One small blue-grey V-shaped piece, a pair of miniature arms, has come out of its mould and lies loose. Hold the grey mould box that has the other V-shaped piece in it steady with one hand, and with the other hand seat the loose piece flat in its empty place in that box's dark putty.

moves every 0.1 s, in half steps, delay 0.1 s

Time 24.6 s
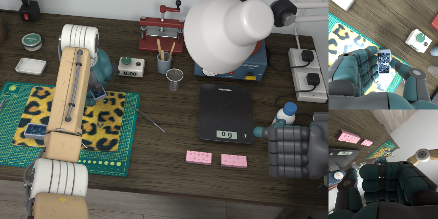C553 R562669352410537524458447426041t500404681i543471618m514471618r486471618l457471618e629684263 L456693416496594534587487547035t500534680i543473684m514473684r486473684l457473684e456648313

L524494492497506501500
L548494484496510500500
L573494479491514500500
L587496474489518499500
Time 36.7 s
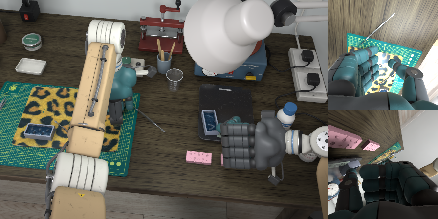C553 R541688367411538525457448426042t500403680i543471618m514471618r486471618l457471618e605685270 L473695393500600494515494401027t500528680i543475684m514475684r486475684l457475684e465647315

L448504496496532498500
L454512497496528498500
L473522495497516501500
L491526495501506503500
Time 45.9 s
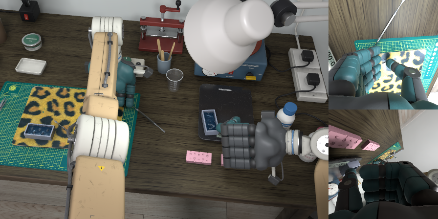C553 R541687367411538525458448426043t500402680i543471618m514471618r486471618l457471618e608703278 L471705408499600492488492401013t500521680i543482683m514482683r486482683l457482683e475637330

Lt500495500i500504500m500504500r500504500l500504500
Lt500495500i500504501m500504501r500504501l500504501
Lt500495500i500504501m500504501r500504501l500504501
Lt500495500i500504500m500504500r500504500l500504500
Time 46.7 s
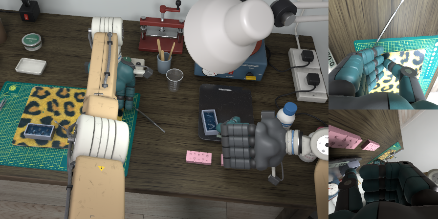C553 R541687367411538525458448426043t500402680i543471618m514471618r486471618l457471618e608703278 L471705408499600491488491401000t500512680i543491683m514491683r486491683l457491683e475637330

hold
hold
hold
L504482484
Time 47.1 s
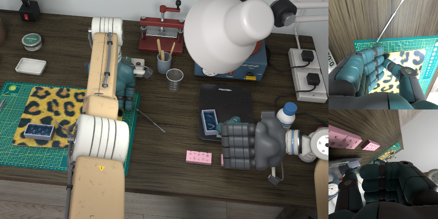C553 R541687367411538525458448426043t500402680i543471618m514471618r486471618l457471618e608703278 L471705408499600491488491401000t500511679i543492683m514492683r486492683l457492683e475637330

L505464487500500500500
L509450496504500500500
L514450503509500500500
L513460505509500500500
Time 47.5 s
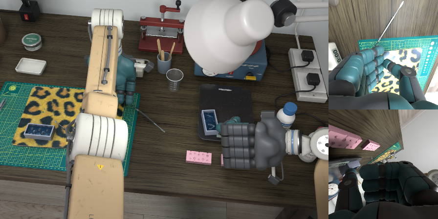C553 R541687367411538525457448426043t500402680i543471618m514471618r486471618l457471618e608703278 L472698409499600493488493401000t500511679i543492683m514492683r486492683l457492683e474636330

L512470504509500500500
L508480497
hold
hold
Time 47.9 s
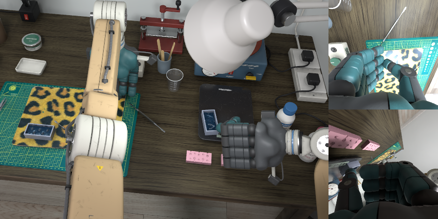C553 R541687367411538525458448426043t500402680i543471618m514471618r486471618l457471618e608703278 L474693412499600498488498401000t500511679i543492683m514492683r486492683l457492683e474637330

hold
hold
hold
L503496486
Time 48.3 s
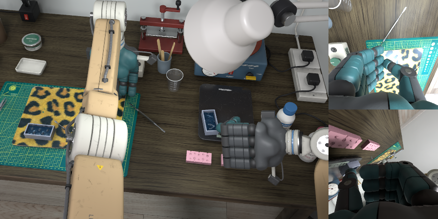C553 R541687367411538525457448426043t500402680i543471618m514471618r486471618l457471618e608703278 L474693412499600498488498401000t500511679i543492683m514492683r486492683l457492683e474636330

hold
hold
hold
L522496487500486500500
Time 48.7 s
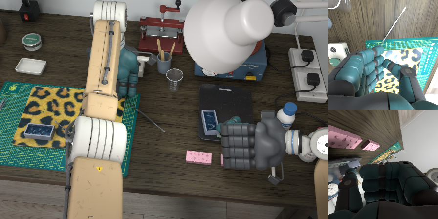C553 R541687367411538525458448426043t500402680i543471618m514471618r486471618l457471618e608703278 L474693412499600498488498401000t500511679i543492683m514492683r486492683l457492683e474638330

L543494481497470501500
L553494480496464500500
L551492479496464498500
L549496478496464498500
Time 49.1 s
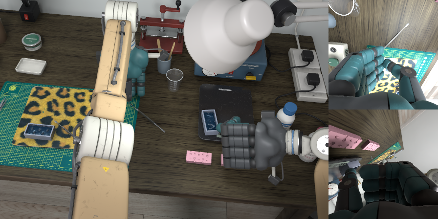C553 R541687367411538525458448426043t500402680i543471618m514471618r486471618l457471618e608703278 L483693410500600496509496401000t500511679i543492683m514492683r486492683l457492683e477638330

R501500498 L548496480495464497500
L552494481495464497500
L551494479496462498500
L551494479498462499500
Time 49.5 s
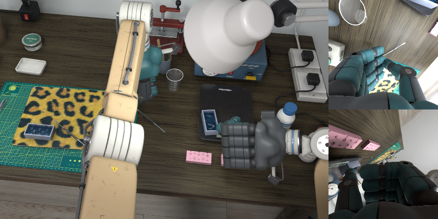C553 R541687367411538525458448426043t500402680i543471618m514471618r486471618l457471618e608703278 L493693408503600492536492407000t500511679i543492683m514492683r486492683l457492683e482638330

Rt500498498 L550496480498464499500
L550496480500464500500
L550496480500464500500
L549494482500464500500
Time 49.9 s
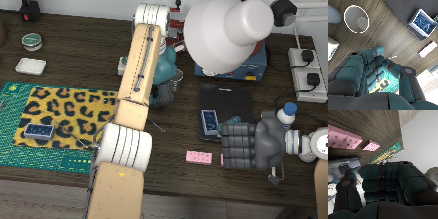C553 R541688367411538525458448426043t500402679i543471618m514471618r486471618l457471618e608703278 L504692405505600493561492421000t500511679i543492683m514492683r486492683l457492683e485643329

L551494483500464500500
L551496483500464500500
L551496483501464498500
L548494484501462498500
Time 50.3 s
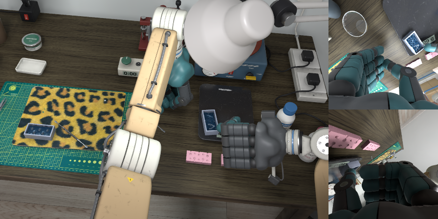C553 R541688367411537525458448426043t500402679i543471618m514471618r486471618l457471618e608703278 L515692402506600495580492441000t500511679i543492683m514492683r486492683l457492683e490647328

L548494484500462500500
L548496484500464500500
L551496483500464500500
L550496485498464499500
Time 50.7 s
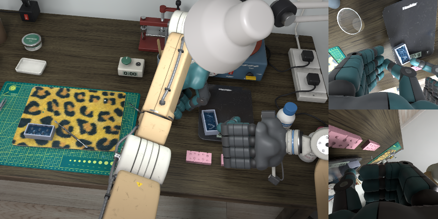C553 R541688367411537525458448426043t500402679i543471618m514471618r486471618l457471618e608703278 L526691400508600497594492466000t500511679i543492683m514492683r486492683l457492683e494650327

L550494485500464500500
Rt500498500 L548494484500464500500
L548496484501464498500
L543498486501470498500
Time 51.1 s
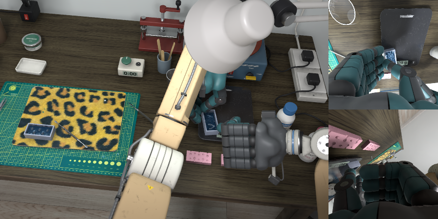C553 R541688367411537525458448426044t500401679i543471618m514471618r486471618l457471618e608703278 L537691397508600499599492493000t500511679i543492683m514492683r486492683l457492683e501652325

L533502488500476500500
Rt500498499 L518508491500486500500
L505512494500494500500
L498514495
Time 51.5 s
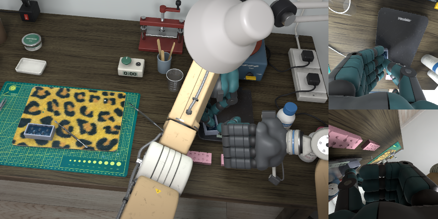C553 R541687367411537525458448426044t500401679i543471618m514471618r486471618l457471618e608703278 L543692396508600501599492508000t500511679i543492683m514492683r486492683l457492683e505653324

L497512496
L499506497
hold
hold
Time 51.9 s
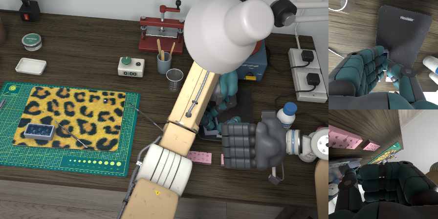C553 R541687367411537525458448426044t500401679i543471618m514471618r486471618l457471618e608703278 L543695396509600500599491509000t500511679i543492683m514492683r486492683l457492683e505654323

hold
L497500496
L496502498
L496504500
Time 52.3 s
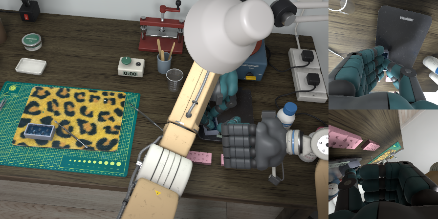C553 R541687367411537525458448426044t500401679i543471618m514471618r486471618l457471618e608703278 L543696396509600501599491508000t500511679i543492683m514492683r486492683l457492683e505654323

L496502500
L496502498
L498500499
L499500497
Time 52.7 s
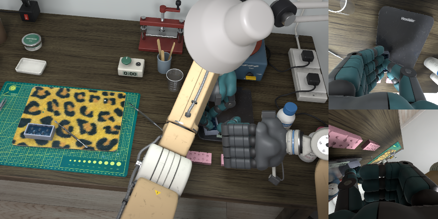C553 R541688367411537525458448426044t500401679i543471618m514471618r486471618l457471618e608703278 L543697397509600500599491508000t500511679i543492683m514492683r486492683l457492683e505654323

hold
hold
hold
hold
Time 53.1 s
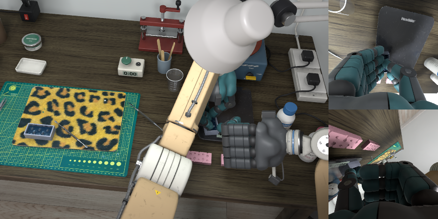C553 R541688367411537525458448426044t500401679i543471618m514471618r486471618l457471618e608703278 L543697397509600500599491508000t500511679i543492683m514492683r486492683l457492683e505654323

hold
L496496498
L496498500
hold
